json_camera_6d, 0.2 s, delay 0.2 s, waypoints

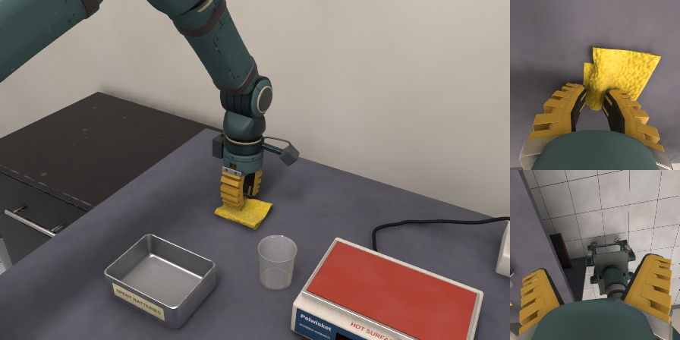R -20 242 132, -2 83 56, -50 47 -73, 87. L -25 46 871, -6 87 49, -49 41 -77, 24. Camera 537, 2 -83 -56
{"right": {"position": [-0.020, 0.242, 0.132], "rotation": [0.866, 0.291, -0.406, -0.499, 0.474, -0.725], "gripper": 0.087}, "left": {"position": [-0.025, 0.046, 0.871], "rotation": [0.870, 0.286, -0.402, -0.490, 0.407, -0.771], "gripper": 0.024}}

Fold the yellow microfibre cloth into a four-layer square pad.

{"right": {"position": [-0.020, 0.241, 0.133], "rotation": [0.866, 0.292, -0.406, -0.499, 0.473, -0.726], "gripper": 0.087}, "left": {"position": [-0.014, 0.036, 0.889], "rotation": [0.869, 0.287, -0.402, -0.491, 0.412, -0.768], "gripper": 0.022}}
